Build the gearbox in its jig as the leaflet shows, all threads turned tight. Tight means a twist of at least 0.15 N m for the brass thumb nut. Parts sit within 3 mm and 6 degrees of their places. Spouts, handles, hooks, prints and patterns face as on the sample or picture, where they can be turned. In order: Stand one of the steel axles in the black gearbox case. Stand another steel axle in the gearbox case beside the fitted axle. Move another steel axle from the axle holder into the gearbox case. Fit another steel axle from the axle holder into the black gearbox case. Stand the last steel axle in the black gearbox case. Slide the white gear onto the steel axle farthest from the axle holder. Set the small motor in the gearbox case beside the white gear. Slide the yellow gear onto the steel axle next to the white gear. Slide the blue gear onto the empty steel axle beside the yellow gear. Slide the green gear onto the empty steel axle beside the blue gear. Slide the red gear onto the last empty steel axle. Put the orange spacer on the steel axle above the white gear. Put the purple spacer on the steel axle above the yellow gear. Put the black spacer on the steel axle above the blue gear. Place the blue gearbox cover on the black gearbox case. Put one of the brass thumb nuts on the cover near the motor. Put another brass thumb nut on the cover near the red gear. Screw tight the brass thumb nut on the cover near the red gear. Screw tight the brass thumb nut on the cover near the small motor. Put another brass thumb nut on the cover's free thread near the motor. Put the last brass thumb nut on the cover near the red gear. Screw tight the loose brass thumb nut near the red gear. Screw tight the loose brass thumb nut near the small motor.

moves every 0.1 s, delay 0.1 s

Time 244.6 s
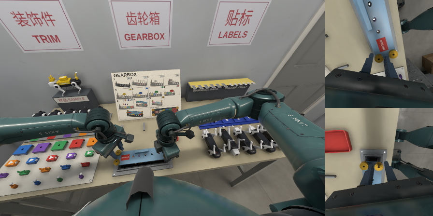C542 R502617302499600500556501417031e577554315 L451618304500600500478500402031e383550275 E492542

R500500500500487500500
hold
hold
R500500500500476500500 L500500500500525500469
R500500500501451500500 L500500500500550500500e501494502
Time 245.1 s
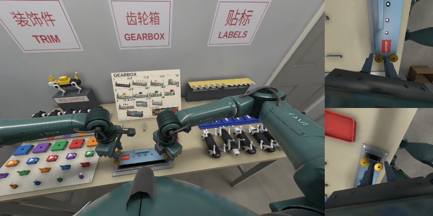C542 R502617302499600500569501427031e577554315 L451619304500600500484500401031e383550275 E492542

R500499500501442500500 L500500500500558500500
R500499500500441499500 L500500500500559500500
R499500500500440500500e496487503 L500500500500560500500e502492502
R500500500500441500500 L500500499500560500500
R500500500500441500500 L500500499500560500500
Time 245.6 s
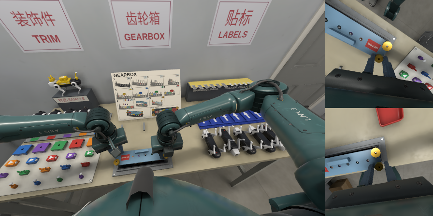C542 R502617302499600500593501538031e575547316 L451619304500600500402500480022e383546276 E492542

R500500500500441500500 L500500500500559500500
R500500501501440500500 L500500500500559500500
R500500500501448500469 L500500500500560500500e501493502
R500500500500490500500 L500500500500560500500
R500500500499535500500 L499500500500560500500
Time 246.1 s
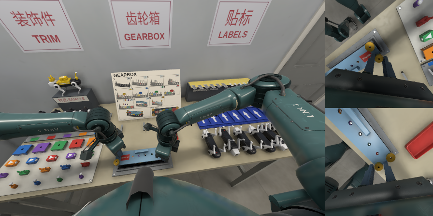C542 R502617302499600500537500593023e574544317 L451618304500600499439501579022e384543277 E492542

R500500500499555500500 L499500500500559500500e502493502
R500500500500559500500 L499500500500559500500
R501500500500560500500 L500500500500559500500
R501500500499560500500e503505499 L500500500500560500500
R501500500499559500500 L500500500500560500500e501494501
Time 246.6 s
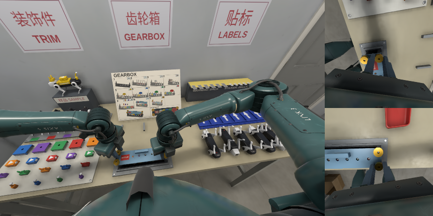C542 R502617302499600500598501522023e575548316 L451619304500600499534501594022e384541278 E492542

R500500500500559500500 L499500500500559500500
R500500500500560500500 L499500500500560500500
R500500500500560500500 L500500500500560500500
R500500500500560500500 L500500500500560500500e501494501
R500500500500559500500 L500500500500559499500
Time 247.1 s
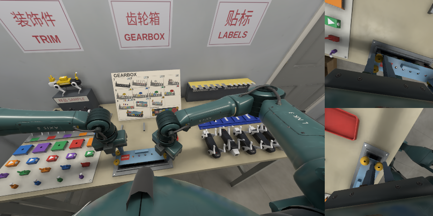C542 R502617302499600500563501422023e576552315 L451619304500600499599500511022e385539278 E492542

R500500500499559500500 L500500500500559499500
R500500500500560500500 L500500500500552500510e500493501
R500500500500560500500 L500500500500511500509
R500500500500559500500 L500500500500465500500
R500500500500560500500 L500500500500444500500
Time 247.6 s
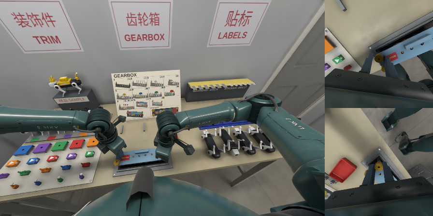C542 R502618302499600500448500415023e577560313 L451619304500600499592499461032e385538278 E492542

R500500500500560500500 L500500500500441500500
R500500500500559500500e500507499 L500500500500440500500e499503499
R500500500500559500500 L500500500500440500500
R500500500500560501500 L501500500500441500500
R500500500500560501500 L500500500500441500500
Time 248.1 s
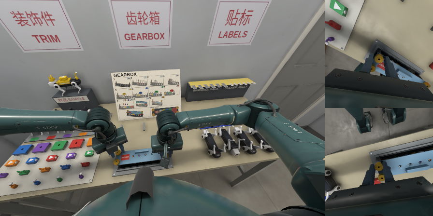C542 R502617302500600500400500498023e577564312 L451618304500600499582500557031e384539278 E492542

R500500500499560500500 L500500500500440500500e499504499
R500500500499551500510 L500500500500440500500
R500500499500510500508 L500500500500441500500
R500500499500465500500 L500500500500441500500e499502499
R500500500500444500500 L500500500500441500500
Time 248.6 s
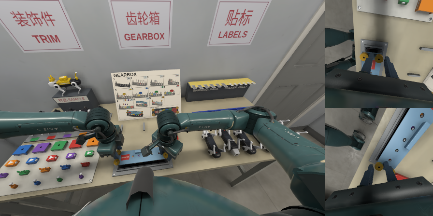C542 R502617302499600500412499547031e577568310 L451619304500600499474501597031e384542277 E492542

R500500501500441500500 L500500500500440500500
R500500500500441500500 L500500500500440500500
R500500499500440500500 L500500500500441500500
R500500500500440500500 L500500500500441500500e501503500
R500500501500441500500 L500500500500440500500
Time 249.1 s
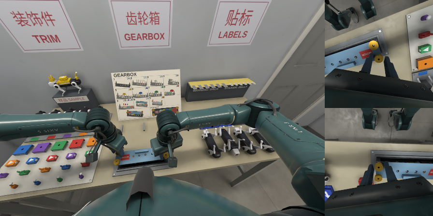C542 R502617302499600500413500451031e577563312 L451619304501600499405501530031e383545276 E492542

R500500500500441501500 L500500500500440500500
R500500500500440501500 L500500500500441500500
R500500500500440500500 L500500500500441500500e500504499
R500500500500441500500 L500500500499441500500
R500500500500441500500 L500501500499440500500
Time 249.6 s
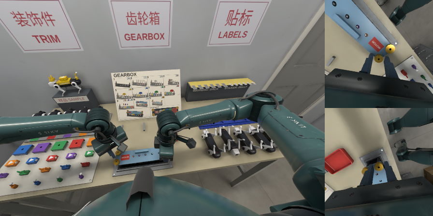C542 R502618302499600500506500400031e577557314 L451619304501600500431500428031e383548275 E492542

R500500500501445500500 L500500500500444500500
R500499500500466500500 L500500500500466500500
R500500500500487500500 L500500500500488500500
hold
hold
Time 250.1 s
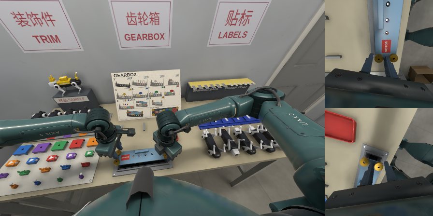C542 R502618302499600500565501424031e576554315 L451619304501600499489499401031e382551275 E492542

R500500500500476500500 L500500500500525500469e501495502
R500500500500451500500 L500500500500550500500
R500499500500442500500 L500500500500559500500
R500499499500441500500e497487503 L500500499500559500500e502492502
R499500500500440500500 L500500499500560500500
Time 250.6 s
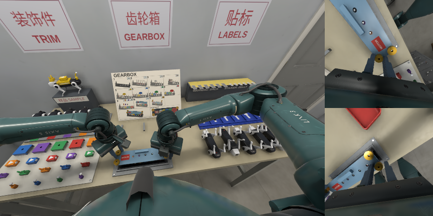C542 R502617302499600500598501483031e576551315 L451619304501600499428500431023e383549275 E492542

R500500500500440500500 L500500500500560500500
R500500500500440500500 L500500500500560500500
R500500500500441500500 L500500500500559500500e501494502
R500500500500441500500 L500500500500559500500
R500500500500449500469 L500500500500560500500e501493502
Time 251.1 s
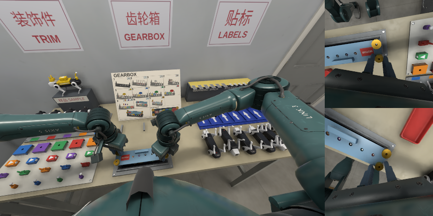C542 R502617302499600500559501581031e575546316 L451619304500600499406501535023e383545276 E492542

R500500500500490500500 L500500500500559500500
R500500500500534500500 L499500500500559500500
R500500500500556500500 L499500500500560500500e499494500
R500500500500560500500 L499500500500560500500
R501500500500560500500 L500500500500559500500
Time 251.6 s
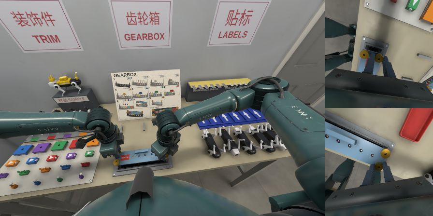C542 R502618302499600500578501562022e575546316 L451619304500600499490501600023e384543277 E492542

R501500500500559500500e501505499 L500500500500559500500e501493502
R501500500500559500500 L500500500500560500500
R500500500499559500500 L500500500500560500500
R500500500499559500500 L500500500500559500500
R500500500500560500500 L500500500500559500500e501494501
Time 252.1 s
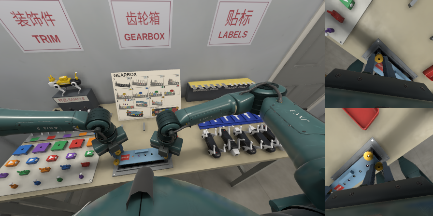C542 R502617302499600500585501448022e576552315 L451619304500600499590500543023e384540278 E492542

R500500500500560500500 L500500500500560500500
R500500500500559500500 L500500500500559500500
R500500500500559500500 L500500500500559500500e501495501
R500500500499560500500 L500500500500552500510
R500500500499560500500 L500500500500510500508
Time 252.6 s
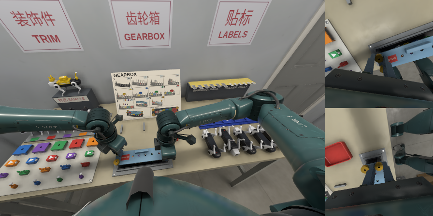C542 R502617302499600500501500400022e577556314 L451619304500600499585500448023e385537278 E492542

R500500500500560500500e501508498 L500500500500466500500
R500500500500559500500 L500500500500445500500
R500500500500559500500 L500500500500440500500e500501500
R500500500500560500500 L500500500500440500500
R500500500499560501500 L500500501500440500500
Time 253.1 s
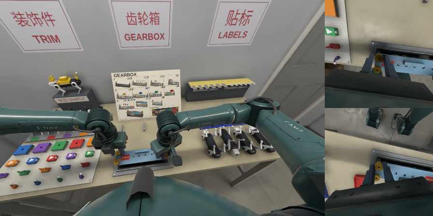C542 R502618302500600500406500466022e577564312 L451619304500600499596500527031e385539278 E492542

R500500500500559501500 L500501500500441500500
R500500500500559500500 L500500500500441500500
R500500500499559500500 L500499500500441500500e499504499
R500500500500552500510e499510497 L500500500500440500500
R500500500500510500509 L500500500500440500500
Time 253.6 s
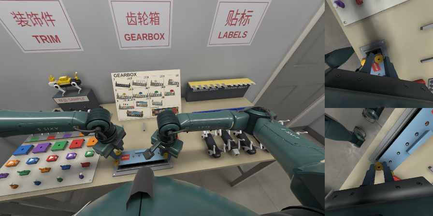C542 R502617302499600500420499560022e578569310 L451619304500600499529501596031e384541278 E492542

R500500500500465500500 L500500500500449500469
R500501500500445500500 L500500500500490500500
R500500500500441500500 L500500500500535500500e500494501
R500500500500441500500 L500500500500556500500
R500500500500443500500 L500500500500557500500
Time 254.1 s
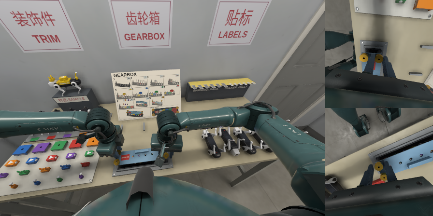C542 R502617302499600500400499493031e578566311 L451619304500600499512501599022e384542277 E492542

R500500500500505500500 L500500500500495500500
hold
hold
hold
hold
R500500500500500500469
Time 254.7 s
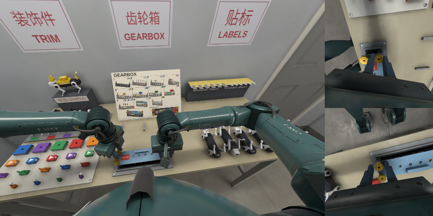C542 R502617302499600500401499487031e578565312 L451619304500600499519501598022e384542277 E492542

hold
hold
hold
R500500500500501500500
R500500500500516500500
R500500500500535500500
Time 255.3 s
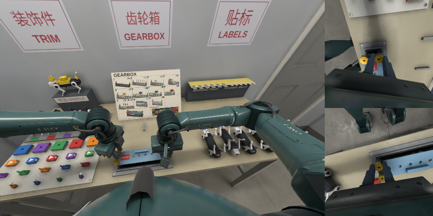C542 R502617302499600500401499488023e578565312 L451619304500600499519501598022e384542277 E492542

R500500500500545500500
R500500500500548500500
R500500500500549500500e500508497
R500500500500481500500 L500500500500500500500
hold
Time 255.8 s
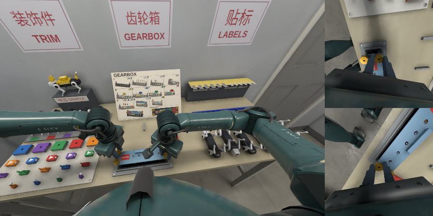C542 R502617302499600500421499561022e577569310 L451618304500600499519501598022e384542277 E492542

hold
hold
hold
R500500500500516500500 L500500500500516500500
R500500500500529500500 L500500500500529500500
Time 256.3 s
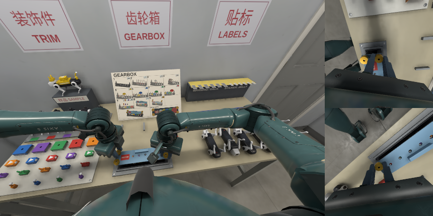C542 R502617302499600500406499534022e577568311 L451618304500600499522501598022e384542277 E492542

R500500500500521500500 L500500499500522500500
R500500500500508500500
hold
hold
R500500501500512500500
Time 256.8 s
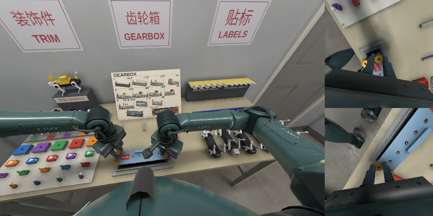C542 R502617302499600500417499556022e577569310 L451618304500600499545500589022e384541277 E492542

R500500501500522500500
R500500500500517500500
R500500500500507500500
hold
hold
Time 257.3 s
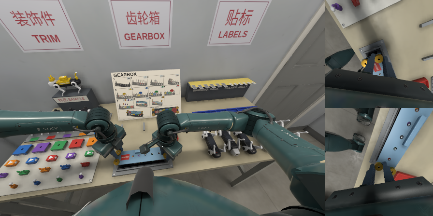C542 R502617302499600500430499572022e577571309 L451618304500600499545500589022e384541277 E492542

R500500500500501500510 L500500500500500500510
R500500500500500500509 L500500500500500500509
hold
hold
hold
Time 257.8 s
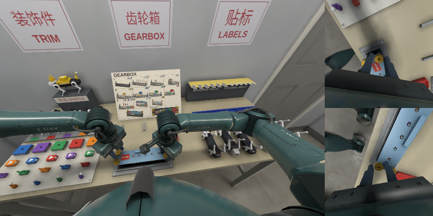C542 R502617302499600500430499572031e577571309 L451618304500600499545500589031e384542277 E492542

hold
R501485500500500500529 L499484500500500500528
R503469501 L497468498
R513457504e510471507 L488456492
R524454507e522462504 L478453486
R530461509e530459499 L471461482
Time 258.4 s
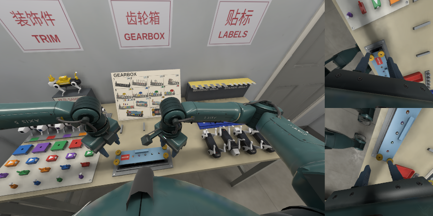C542 R506603303499600500430499572054e579564311 L447604302500600500545500589054e381536273 E492542

R530473509e532468493 L470474480
R523488507 L477489485
R514500504 L486501491
R507504502 L494505496
L498502499
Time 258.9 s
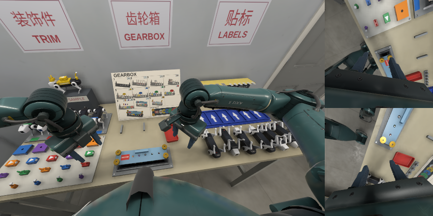C542 R518594307499600500430499572060e593552308 L435595295500600500545500589059e371533257 E492542

hold
hold
hold
hold
hold
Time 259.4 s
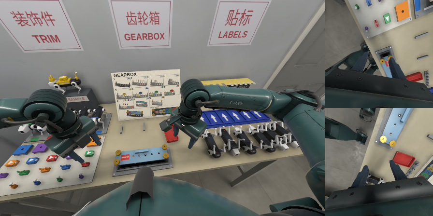C542 R519594307499600500430499572060e593552308 L435596294500600500545500589059e371533256 E492542

hold
hold
hold
hold
hold
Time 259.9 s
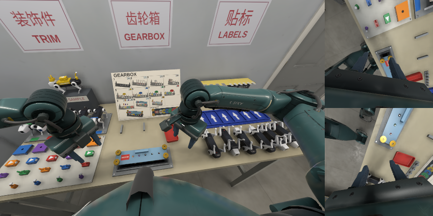C542 R519594307499600500430499572060e593552308 L435596295500600500545500589059e371533256 E492542

done
